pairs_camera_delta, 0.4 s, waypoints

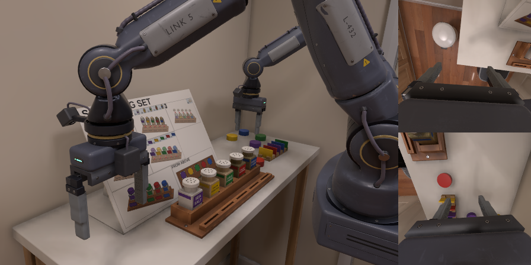R 177 -13 1127, -4 96 29, -83 -19 52, 66. L -135 126 489, -3 96 29, 54 -23 81, 110. Base. Camera 427, 3 -96 -29

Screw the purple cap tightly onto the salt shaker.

R: position x=+43 y=-6 z=+94 rotation rx=+0.6 ry=-13.0 rz=-4.4 | L: position x=+0 y=+0 z=+0 rotation rx=+0.0 ry=+0.0 rz=+0.1 | base forward=+0 left=+0 turn_left=+0.0
